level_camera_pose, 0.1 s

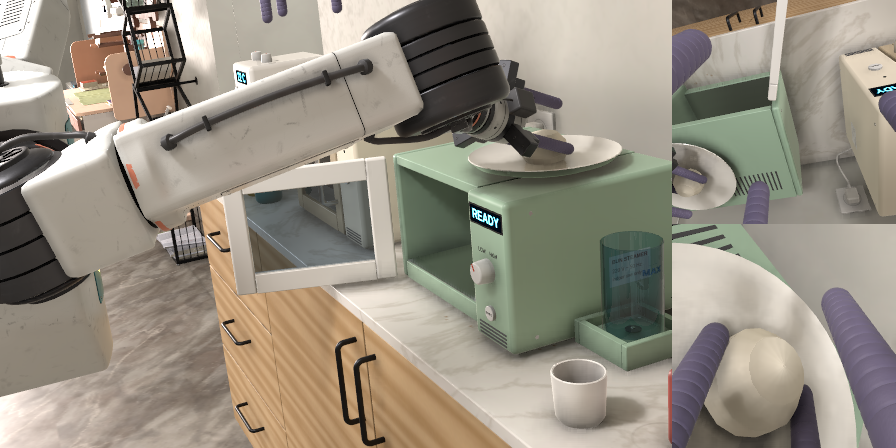R 281 291 1296, 73 37 57, 29 -93 23, 68. L -74 86 1456, 0 100 0, -37 0 93, 116. Camera 556, -3 29 96, 99 11 0
R570573574573537557529407523068 L481522614500600500463500593116

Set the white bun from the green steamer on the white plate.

L481521614500600500463500593116
